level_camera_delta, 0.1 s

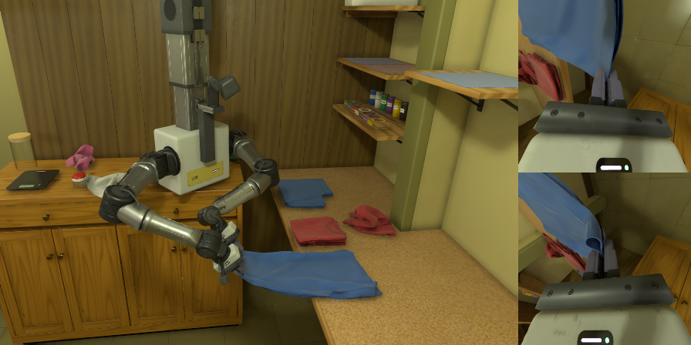R -45 839 1091, 62 76 19, -76 64 -12, 5. L -64 838 1219, 64 76 -14, -77 64 -1, 5. Base. Camera 891, 1 39 92, 100 -2 0

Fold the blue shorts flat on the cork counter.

R486482499499500509497 L488483498499500510495 B500500500
